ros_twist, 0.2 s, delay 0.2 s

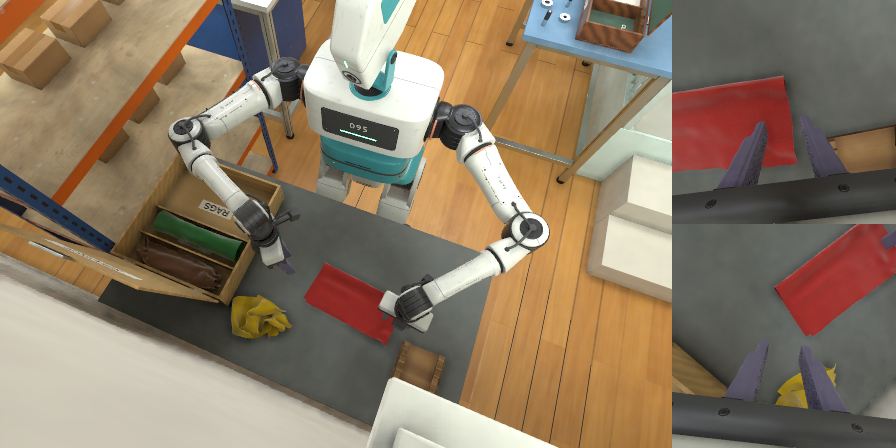R 480 -82 941, 1 21 -98, 79 60 13, 42. L 506 246 836, -1 -7 -100, 13 99 -7, 46. Base. Camera 752 183 1983, -37 -16 -91, -35 94 -2

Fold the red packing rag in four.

right_twist: {linear: {x: 0.000, y: 0.000, z: 0.000}, angular: {x: 0.00, y: 0.00, z: 0.00}}
right_gripper: {position: 0.042}
left_twist: {linear: {x: 0.003, y: -0.002, z: -0.041}, angular: {x: 0.00, y: 0.00, z: 0.00}}
left_gripper: {position: 0.046}
cmd_vel: {linear: {x: 0.000, y: 0.000}, angular: {z: 0.00}}
